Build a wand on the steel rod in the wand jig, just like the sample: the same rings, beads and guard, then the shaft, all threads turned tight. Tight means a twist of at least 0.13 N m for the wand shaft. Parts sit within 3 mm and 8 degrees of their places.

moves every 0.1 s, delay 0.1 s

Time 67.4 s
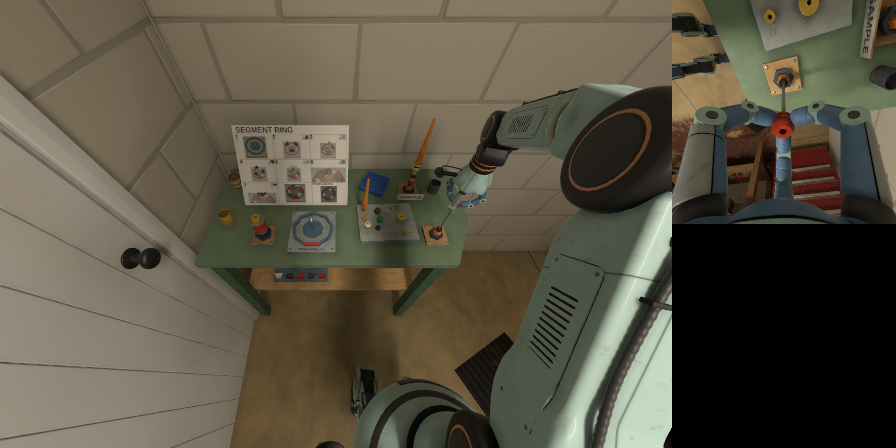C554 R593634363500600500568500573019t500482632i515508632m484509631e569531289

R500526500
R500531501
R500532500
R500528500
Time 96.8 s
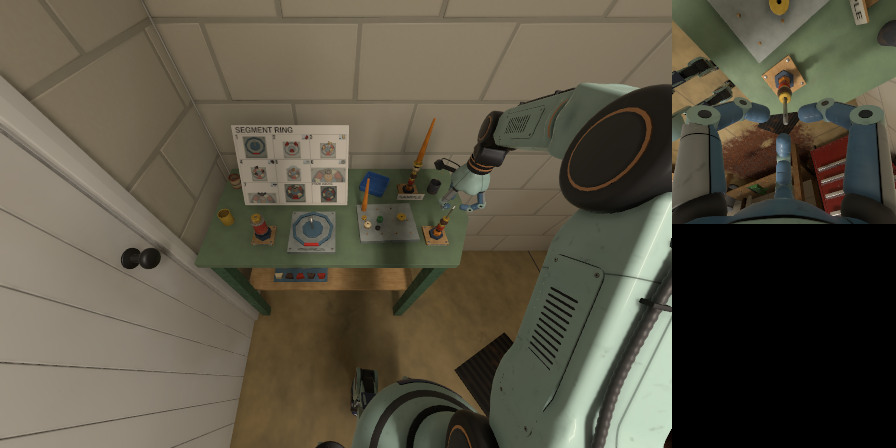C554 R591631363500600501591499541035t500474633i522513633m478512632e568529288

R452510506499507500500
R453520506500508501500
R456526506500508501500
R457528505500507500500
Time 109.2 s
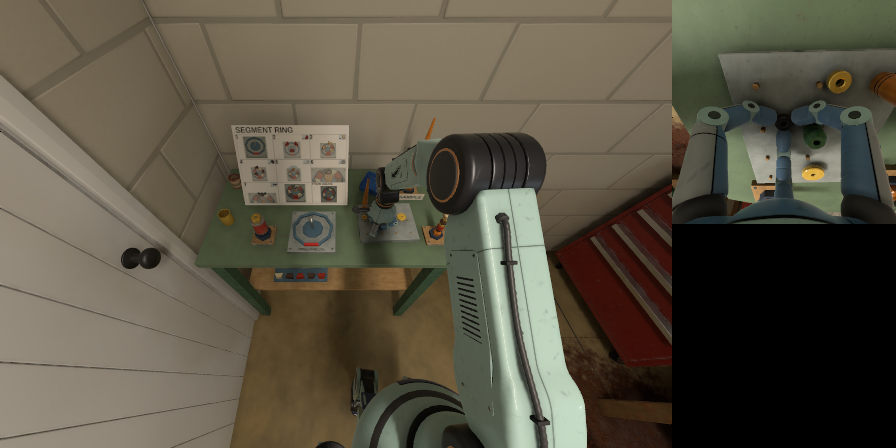C554 R540674370500600500549500587019t500483632i515509633m485509632e546551308

Rt500500499i498499499m502499499
Rt500501498i496498497m504498497
R500502500m505498497
R500495499t500503499i495498498
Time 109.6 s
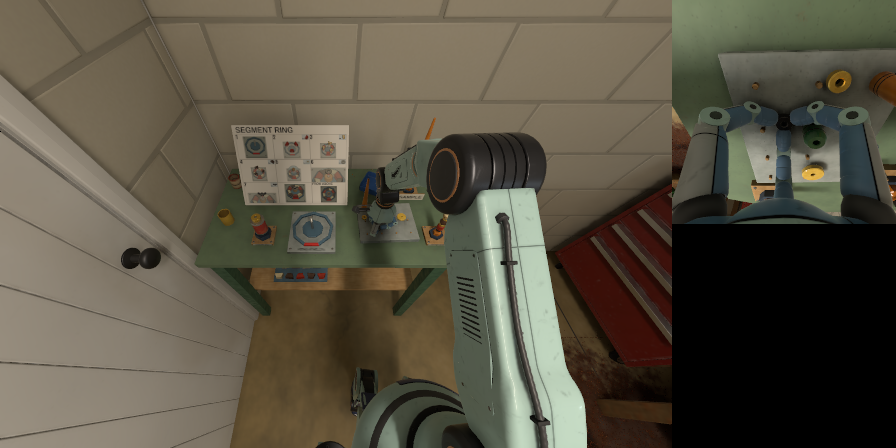C554 R540674370500600500549499587016t500484632i514508632m486508632e546551308

R501486499
R502475500m504498498
R506469499
R515465498
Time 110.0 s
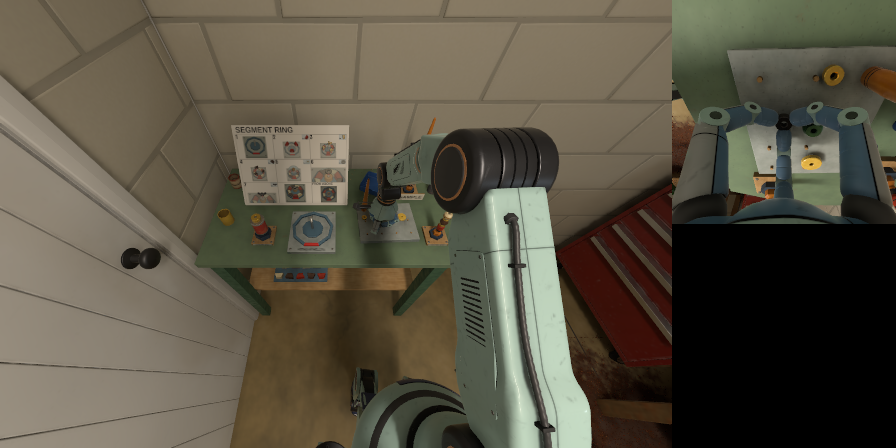C554 R541668369500600500549499587015t500484632i514508633m486508632e546547305

R524464498
R530465497
R534466496
R535466496
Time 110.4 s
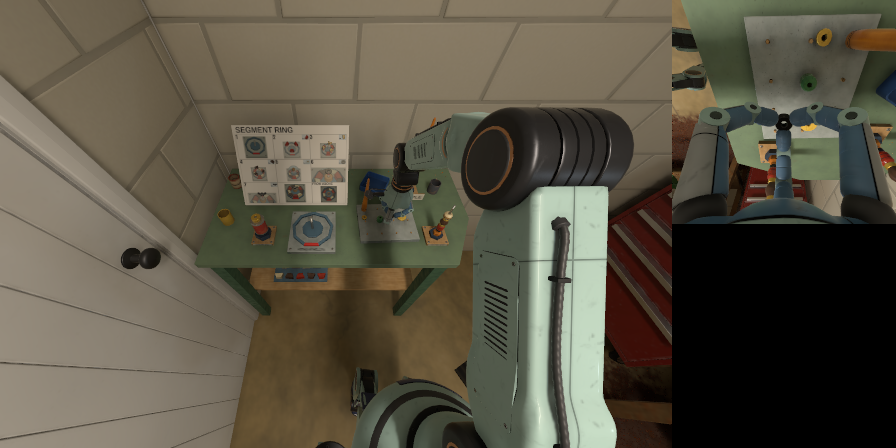C554 R550653368500600501549499587015t500484632i513508633m486508632e551537298

R536465496i496497497
R535467496500500500500
R537468496
R540473496
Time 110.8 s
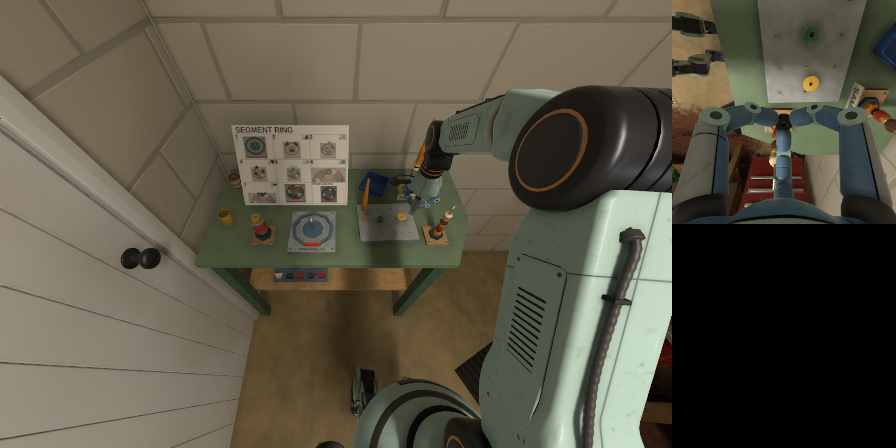C554 R566638366500600501549499587015t500484632i513508632m486508632e558530291

R542479496
R542488496
R538494496
R530498497
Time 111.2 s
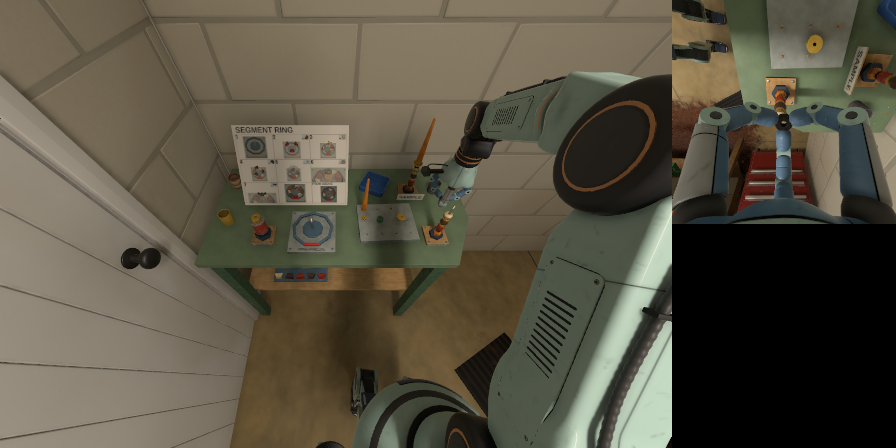C554 R584628364500600501549500587015t500484632i513508632m486507632e565528287

R519500498
R509500499
hold
hold
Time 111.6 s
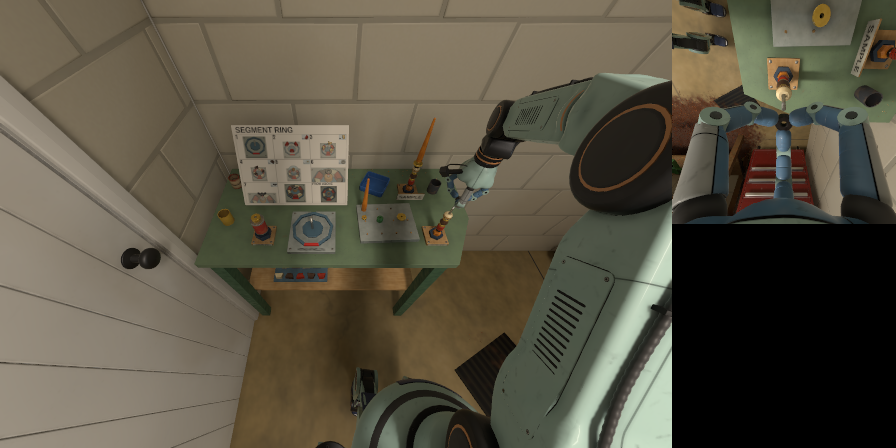C554 R593627363500600500549500587015t500484632i513508632m486507632e569529287

R500501500
hold
hold
R500506500
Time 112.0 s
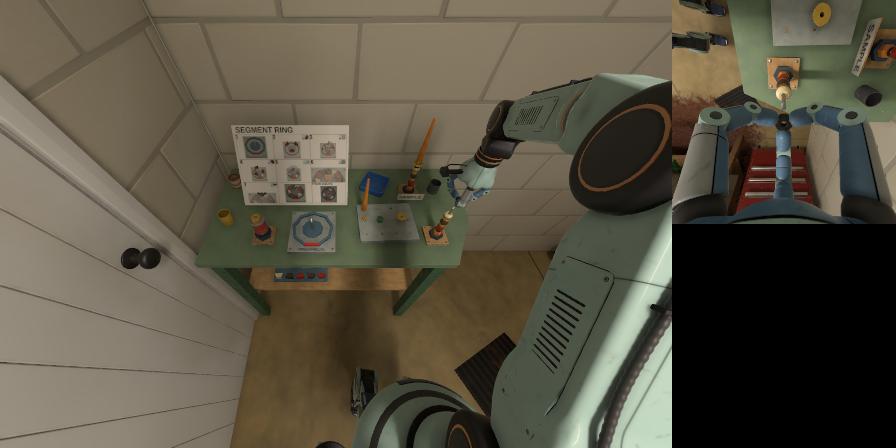C554 R593628363500600500549500587015t500484632i513508632m486507632e569529287

R500512500
R500513500
R500512500
R500511500
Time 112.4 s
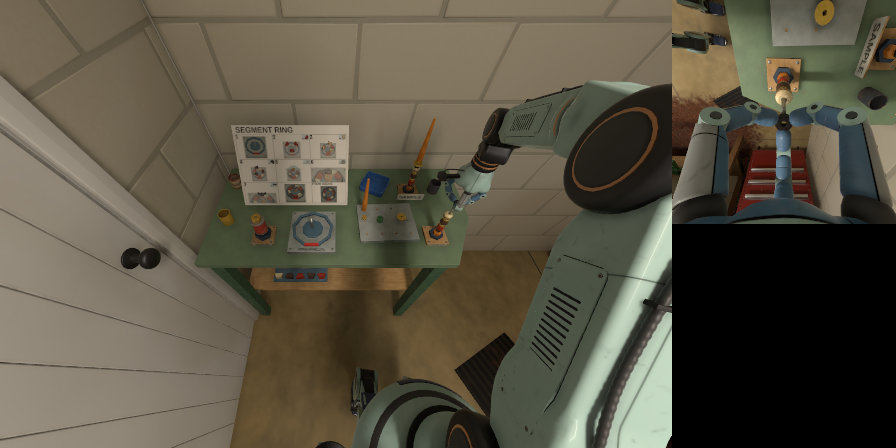C554 R593633363500600500549500587015t500484632i513508632m486507632e569530289

R500511500
R500516500
R500520500
R500518500
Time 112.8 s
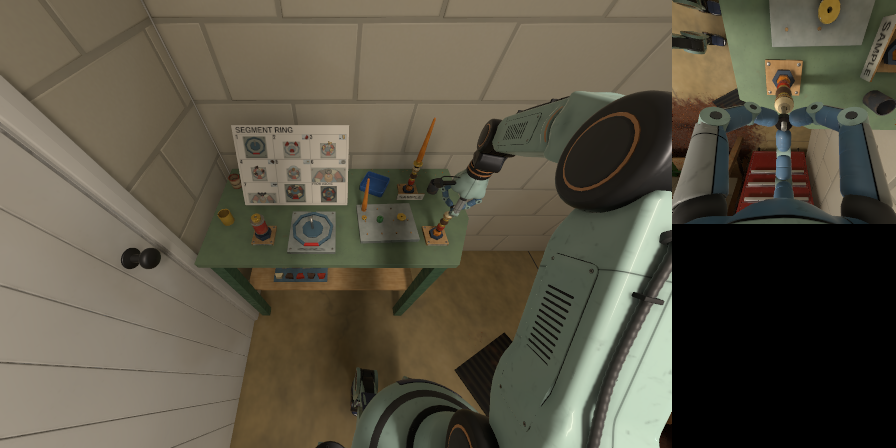C554 R593639363500600500549500587015t500484632i513508632m486507632e570532291

R500515500
R500508500
hold
hold
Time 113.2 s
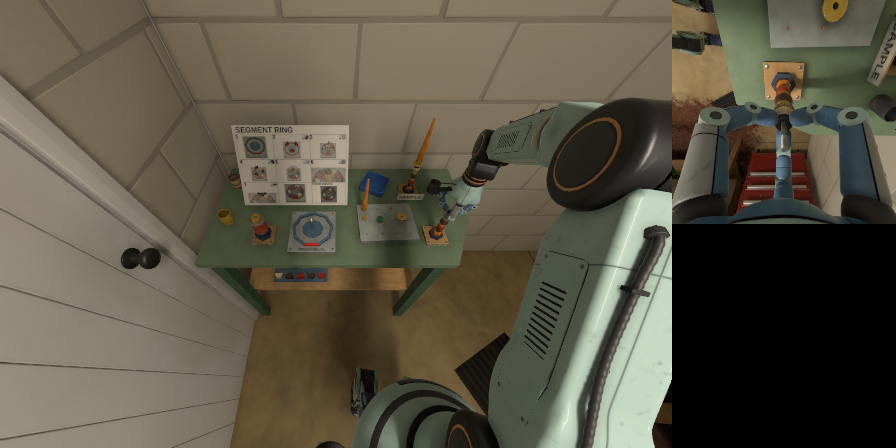C554 R593644363500600500549500587015t500484632i513508632m486507632e570534293

Ri497498498m503498498
Rt500501500i499499500m501499500
Rt500499500i501501500m499501500
Rt500496500i503502500m497502500
Rt500494500i504502500m496503500
Rt500487500i511506500m489507500
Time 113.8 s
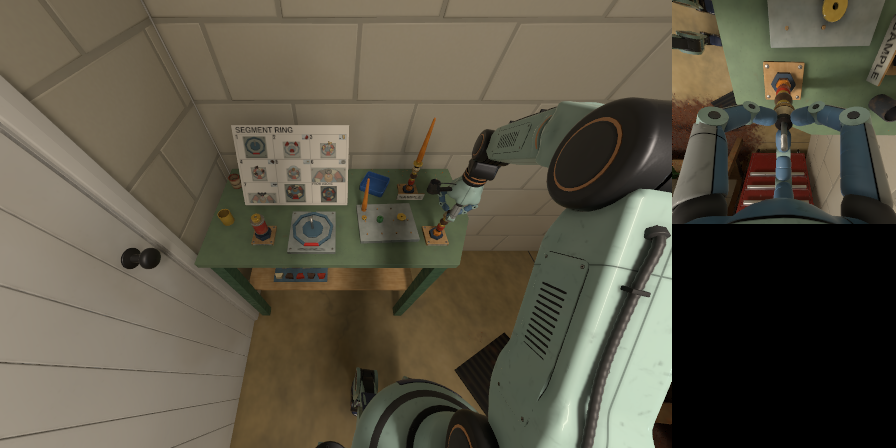C554 R593644363500600500549500587020t500482632i515509632m484508632e570534293

Rt500490500i509505500m491506500
Rt500494500m494504500
hold
hold
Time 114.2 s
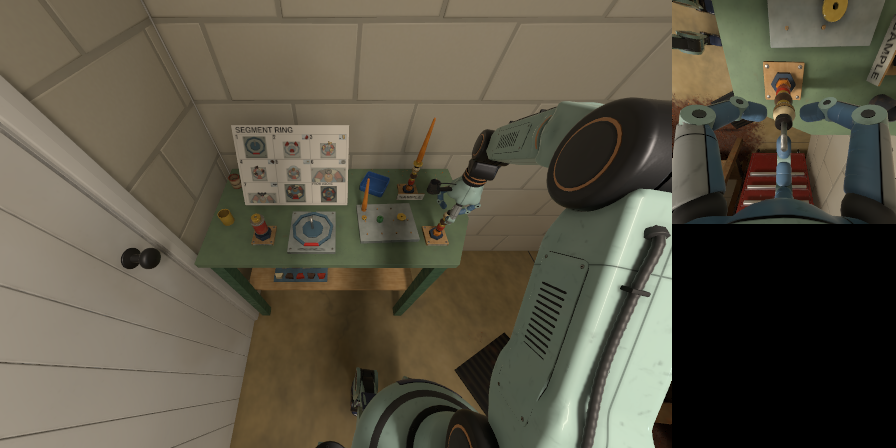C554 R593644363500600500549500587041t500471633i525514632m475514632e570534293

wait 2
R500499500
R500493500
R500485500
R499475501
R495469502
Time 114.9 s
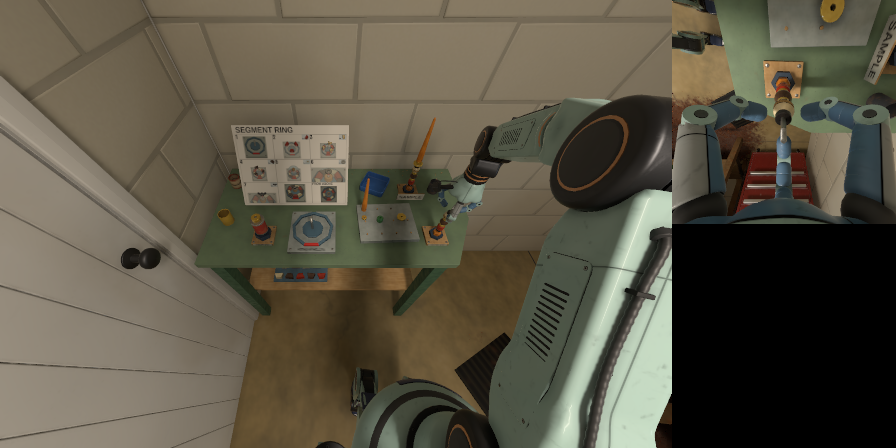C554 R593640363500600501549499587041t500471633i525514632m475514632e570533291

R484472509500497500500
R472482517500494500500
R466502521499492500500
R467520521499490500500
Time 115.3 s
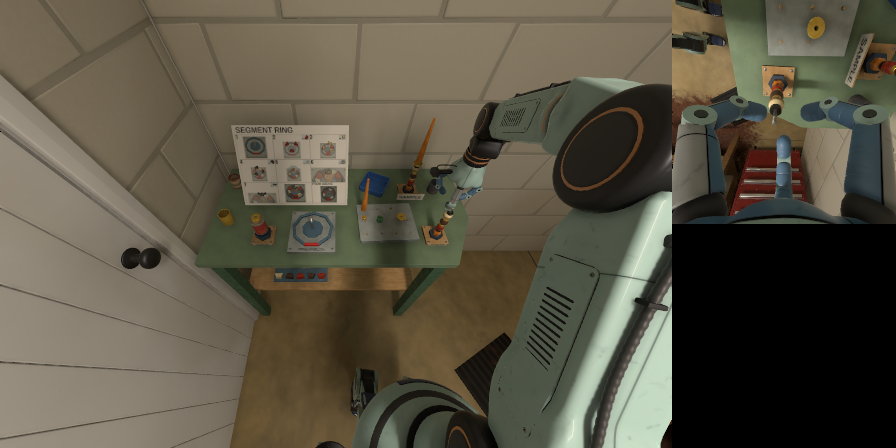C554 R585629368500600501543499590041t500471633i525514632m475514632e565532292

R472532518500489500500
R476538514501489500500
R478541513501488501500
R479541513500489501500
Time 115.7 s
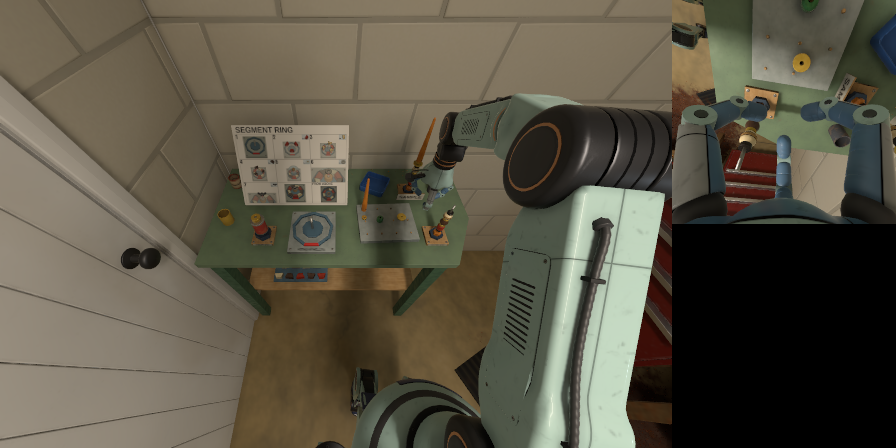C554 R574642375501600500530500595041t500471633i525514632m475514632e562539299

R481539511500492500500
R484535510501494500500
R490527506
R495517503
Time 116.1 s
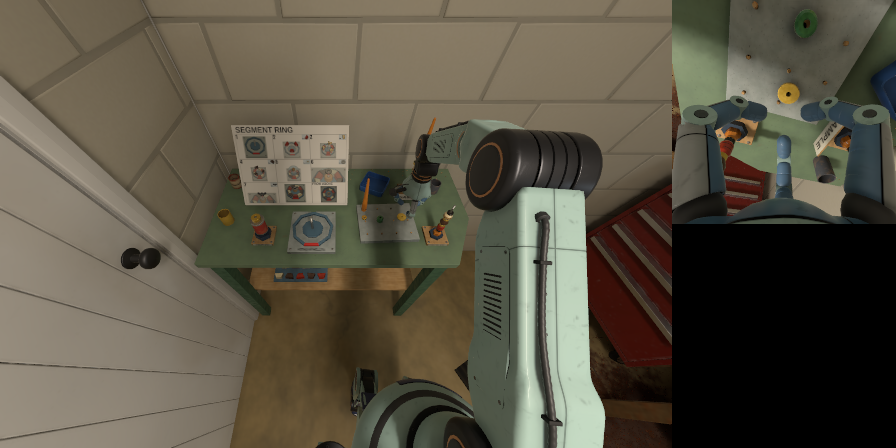C554 R566659380500600500517500599041t500471633i525514632m475514632e559550307

R499509501
R500503500
hold
hold
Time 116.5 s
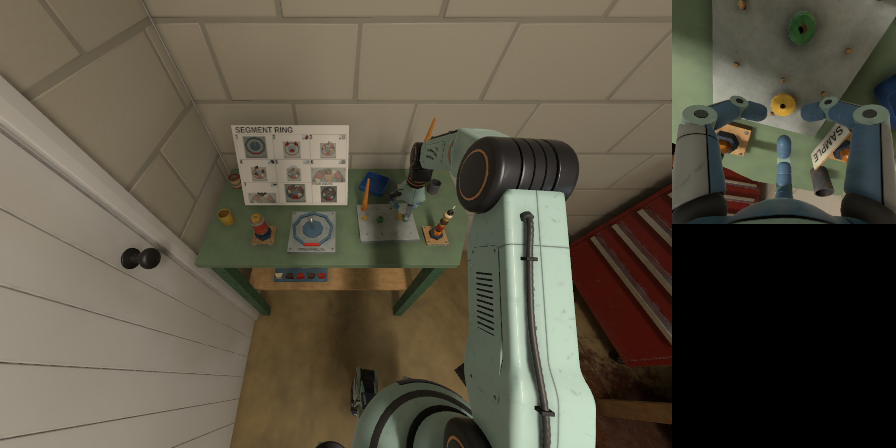C554 R564664381500600500516500599041t500471633i525514632m475514632e558553309

R500506499
R500513499
R500518500
R500519500
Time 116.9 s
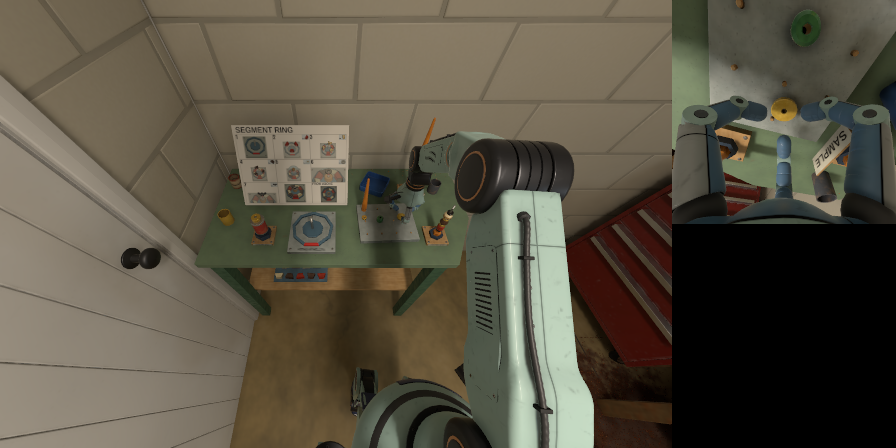C554 R564669381500600500516500599041t500471633i525514632m475514632e558556310

R500517500
R500512500
hold
R500501500
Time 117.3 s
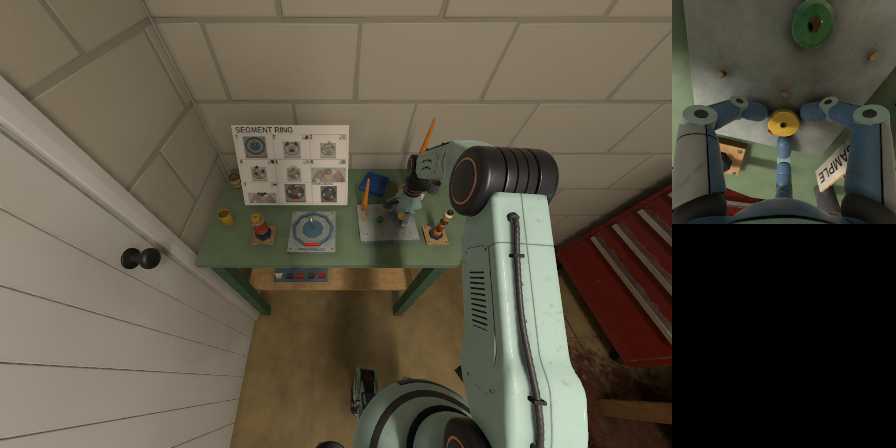C554 R564674381500600500516500599041t500471633i525514632m475514632e558559311

hold
hold
Rt500506500i496498500m504498500
hold
Rt500506500i496498500m504498500
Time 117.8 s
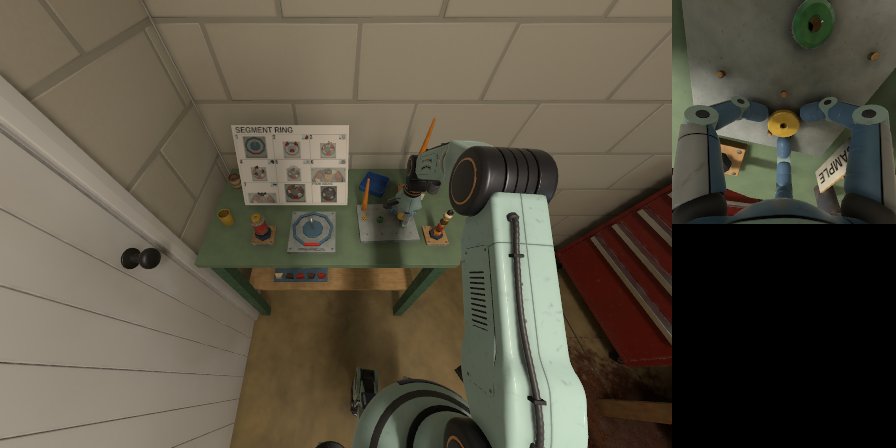C554 R564674381500600500516500599037t500474633i523513632m477514632e558559312

Ri496498500m504497500
Rt500503500i496498500m504497500
Rt500499499i498499499m502499499
Rt500501498i496498497m504498497
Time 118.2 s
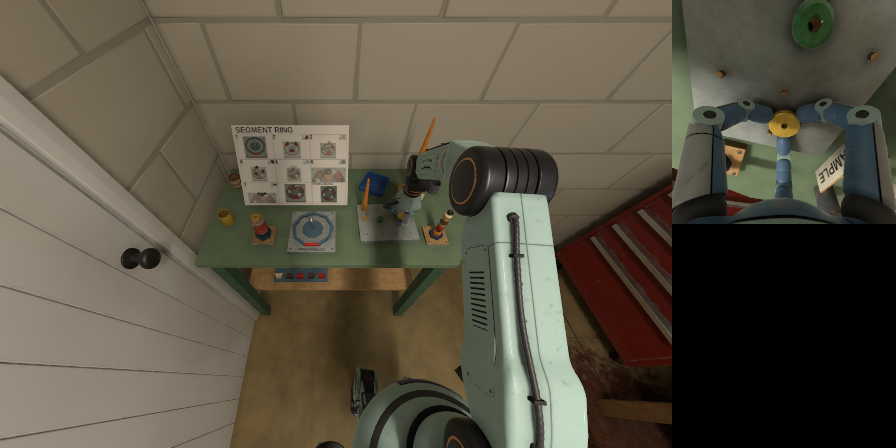C554 R564674381500600500516500599030t500478633i520512633m480511633e558559312

Rt500502497i495497496m505498496
R500499500t500504498i495497497m506497497
R500493500i495497498
R501485500
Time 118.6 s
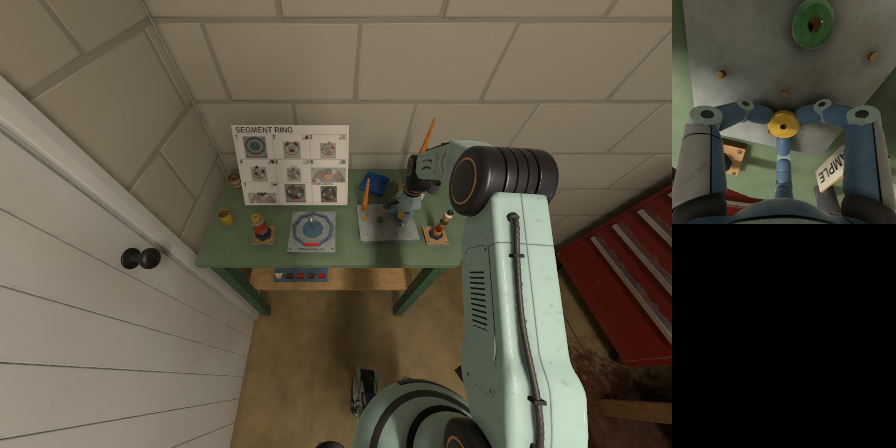C554 R564673381500600500516500599029t500477632i520511632m481511632e558559311

R501475499
R503468498
R507463496
R511459493
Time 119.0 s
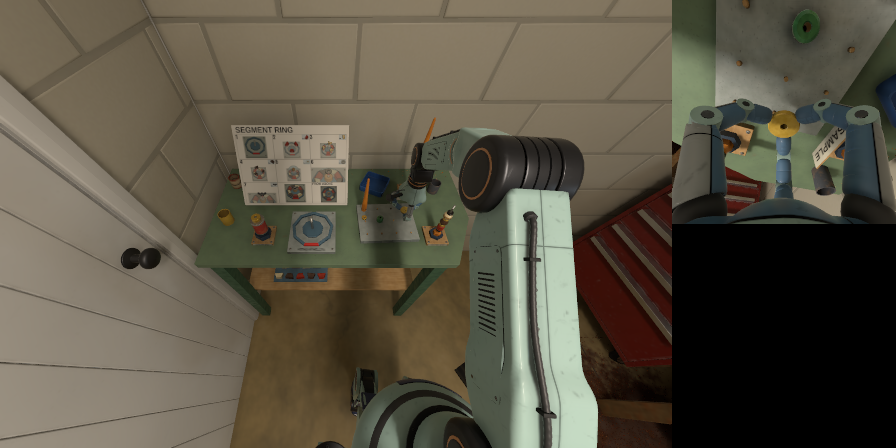C554 R565662380500600501516499599029t500477632i520511632m481511632e558552308

R514456491
R517455490
R518456489
R520456488
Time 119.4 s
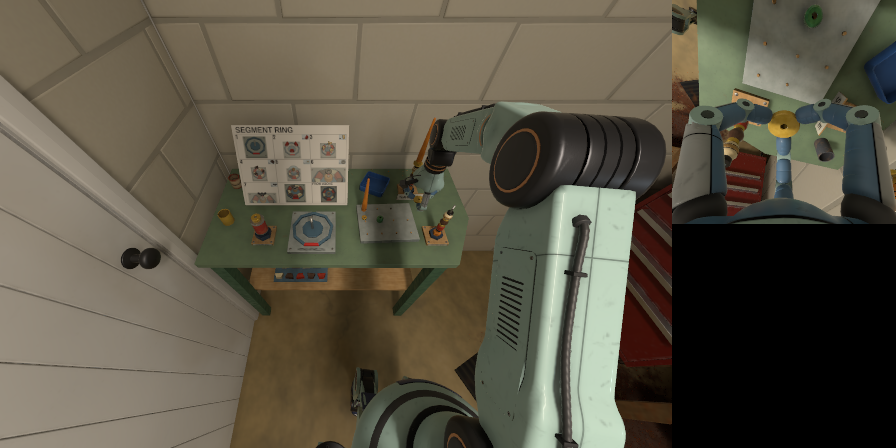C554 R572642376500600501516499599029t500477632i520511632m481511632e561541300

R525462485
R529470483
R532481481
R533490481
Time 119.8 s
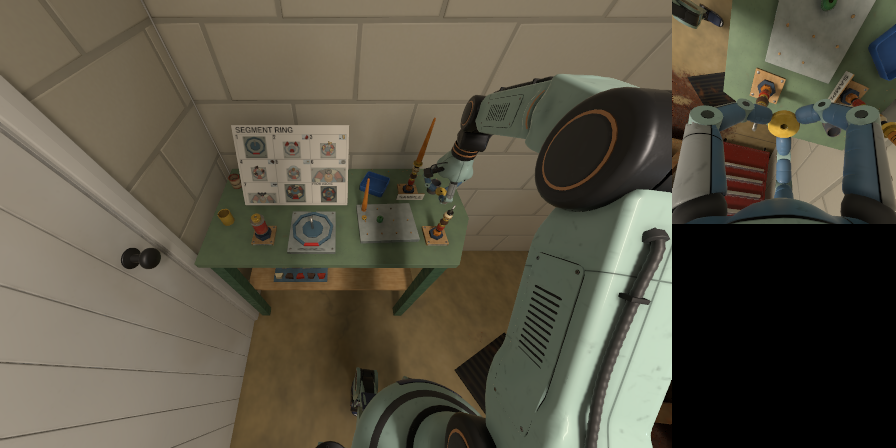C554 R583627369500600501516499599029t500477632i520511632m481511632e564532291

R526497484i496496498m505497498
R517499490
R508500495
hold
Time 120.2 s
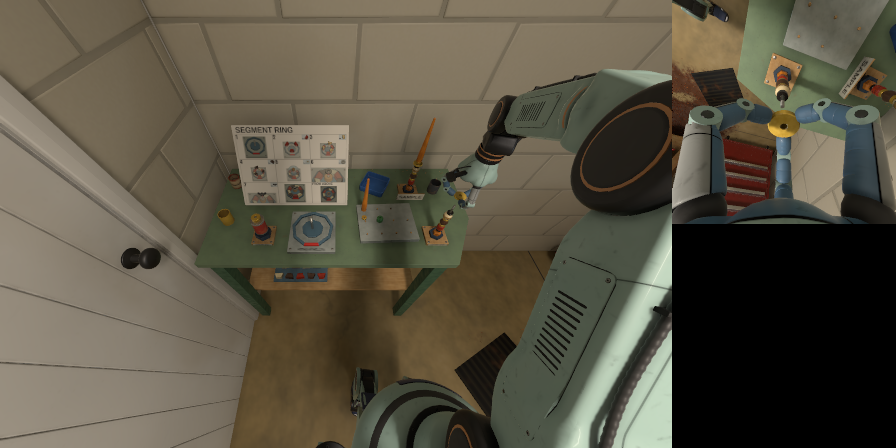C554 R593625363500600500516500599029t500477632i520511632m481511632e568528287

hold
R500507500
R500513500
R500515501
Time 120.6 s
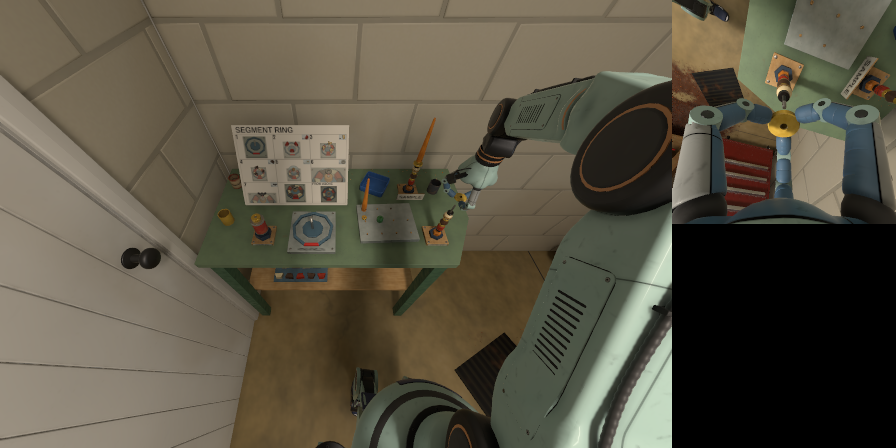C554 R593627363500600500516500599029t500477632i520510632m481511632e569528287

R500515501
R500513500
R499512500
R500513500
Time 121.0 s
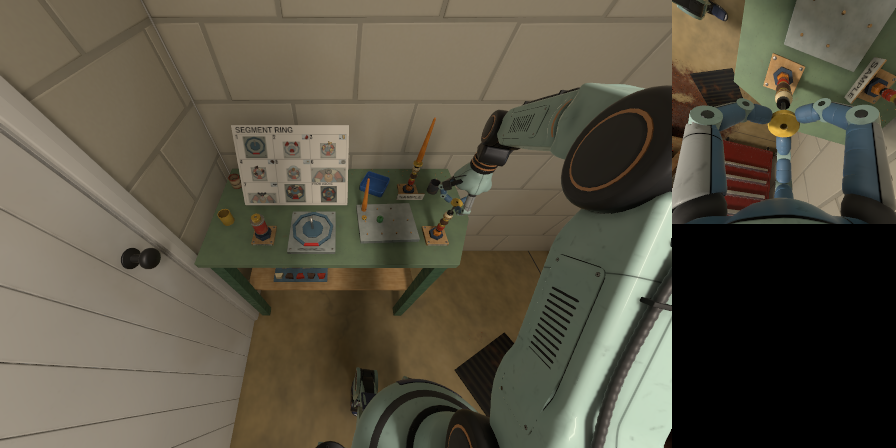C554 R593633363500600500516500599029t500477632i520510632m481511632e569531289

R500515500
R500516500
R500514500t500503499i495497497m504496497
R500509500
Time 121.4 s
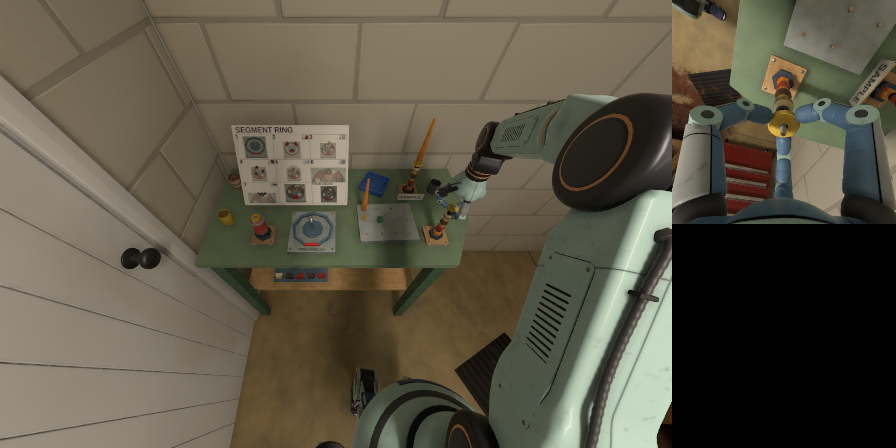C554 R593640363500600500516500599029t500477632i520510632m481511632e570533291

R500503500
hold
hold
Rt500502499i498498499m502499499
Rt500500499i499500500m501500500
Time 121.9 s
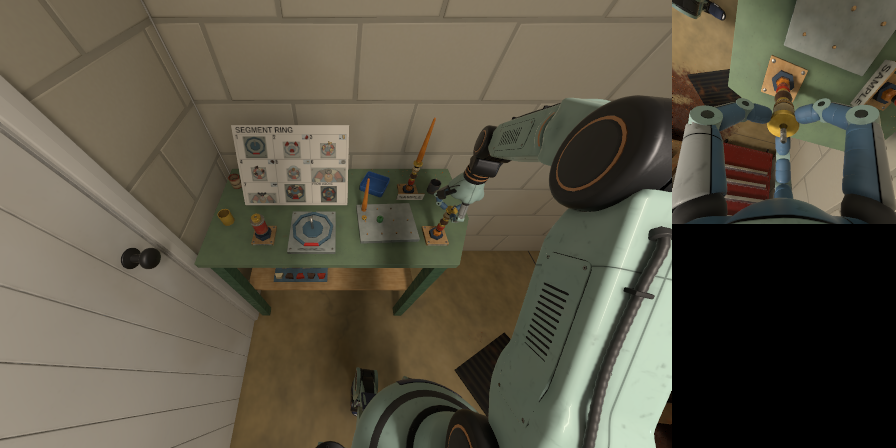C554 R593642363500600500516500599029t500477633i520510632m481510632e570534292

Rt500498500i502501500m498501500
Rt500497500i503502500m497501500
hold
hold
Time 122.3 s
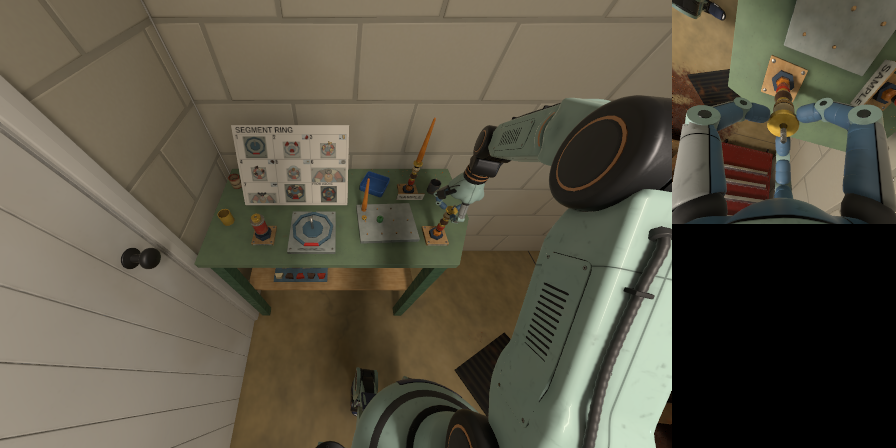C554 R593642363500600500516500599035t500474633i522512632m478511632e570534292

Rm499502500
hold
R500496500i500501500
R500489500
R497479501
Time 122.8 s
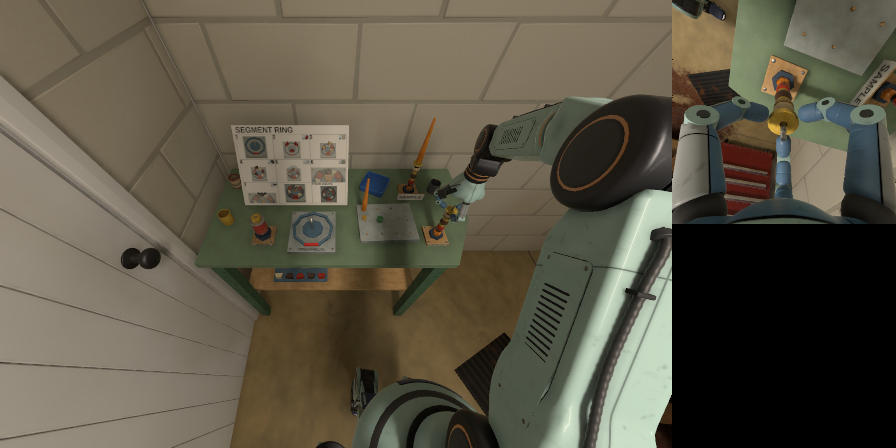C554 R593639363500600500516500599037t500473633i523513632m477513632e570533291

R493470503
R482472508
R466484514
R456494519
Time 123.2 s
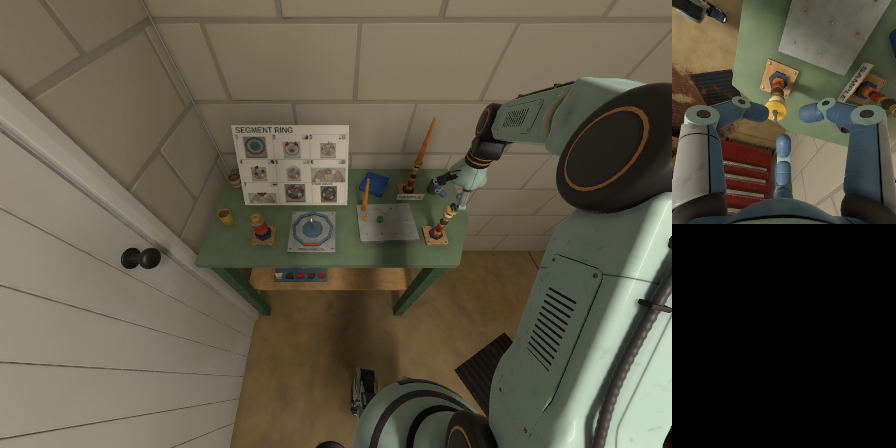C554 R587629366500600500516500599037t500473633i523513632m477513632e567530289

R454499520
R455500520
R454500520
R454500520
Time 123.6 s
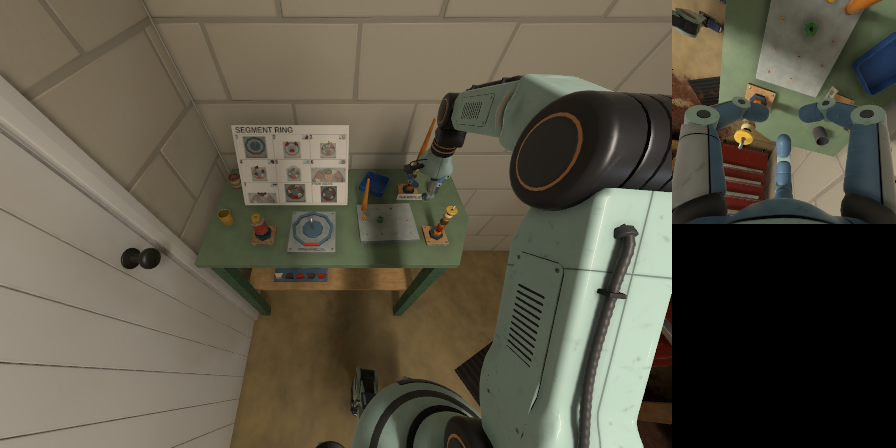C554 R567628375500600500516500599037t500473633i523513632m477513632e559533293

R454499520
R453498521
R453497520
R456496519
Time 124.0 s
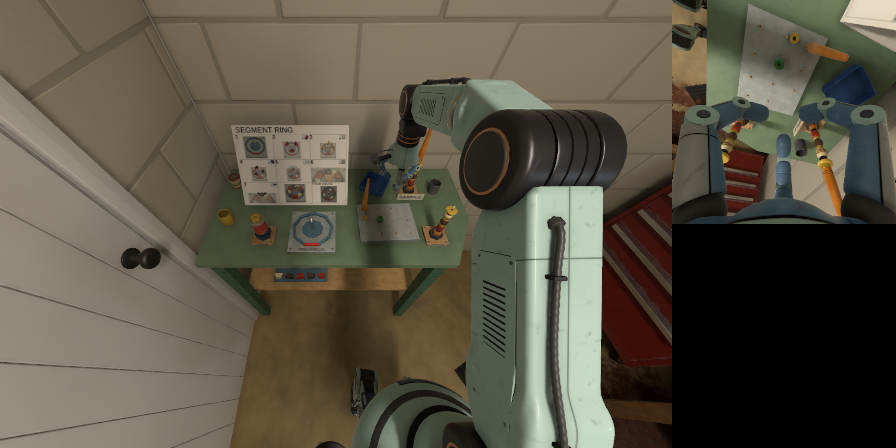C554 R546628384500600500516500599037t500473633i523513632m477513632e550539300

R459495518
R468498514
R480506509
R491508504
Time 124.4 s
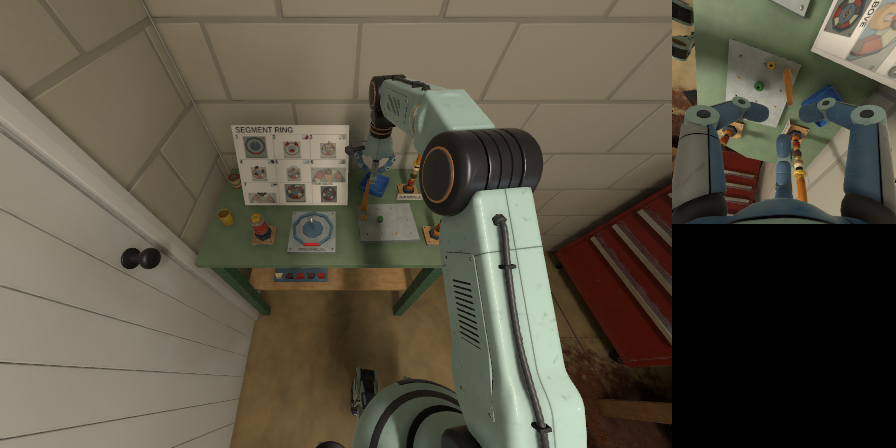C554 R531626391500600500516500599037t500473633i523513632m477513632e542548306

hold
R500500500
hold
hold
R500508500t500502499i498499499m502499499
